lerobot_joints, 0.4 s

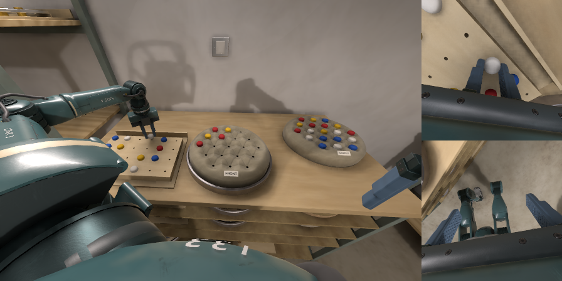R joints 119 44 -87 122 -60 98 -100, 323 -141 272, 0 0 -100, 0 -100 0, 110. L joints 90 93 -96 88 -90 85 -118, 347 587 71, 0 0 -100, 92 -39 -1, 26. Torso joints 356. Base. Head 36 40. Camera 98 51 473, 62 45 -64, 59 -80 0
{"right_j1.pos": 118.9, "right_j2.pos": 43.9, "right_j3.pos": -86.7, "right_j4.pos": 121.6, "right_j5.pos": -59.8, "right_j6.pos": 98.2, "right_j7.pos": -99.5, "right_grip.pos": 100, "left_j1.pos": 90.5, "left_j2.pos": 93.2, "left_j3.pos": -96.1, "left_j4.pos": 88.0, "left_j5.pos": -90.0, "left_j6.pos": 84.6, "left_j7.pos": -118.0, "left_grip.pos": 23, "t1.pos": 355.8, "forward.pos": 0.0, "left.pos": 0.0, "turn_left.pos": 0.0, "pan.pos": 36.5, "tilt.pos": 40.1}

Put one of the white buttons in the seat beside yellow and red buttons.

{"right_j1.pos": 118.8, "right_j2.pos": 43.9, "right_j3.pos": -86.7, "right_j4.pos": 121.6, "right_j5.pos": -59.9, "right_j6.pos": 98.2, "right_j7.pos": -99.5, "right_grip.pos": 100, "left_j1.pos": 94.3, "left_j2.pos": 91.7, "left_j3.pos": -88.1, "left_j4.pos": 91.2, "left_j5.pos": -90.2, "left_j6.pos": 96.6, "left_j7.pos": -113.4, "left_grip.pos": 0, "t1.pos": 355.8, "forward.pos": 0.0, "left.pos": 0.0, "turn_left.pos": 0.0, "pan.pos": 36.4, "tilt.pos": 40.1}
